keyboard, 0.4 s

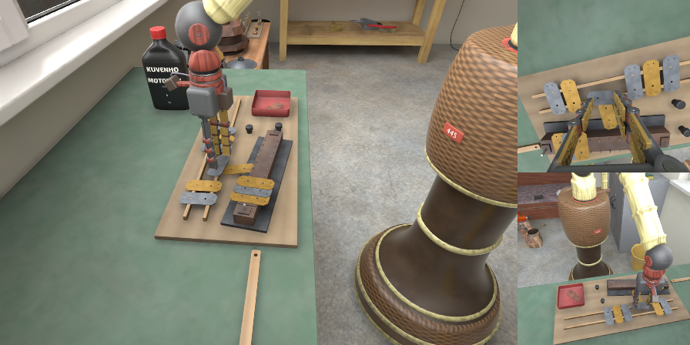R -107 441 586, 1 100 0, 27 0 96, 42. Camera 504, -1 65 76, 100 2 0

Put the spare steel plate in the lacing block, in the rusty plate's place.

> d1 w1
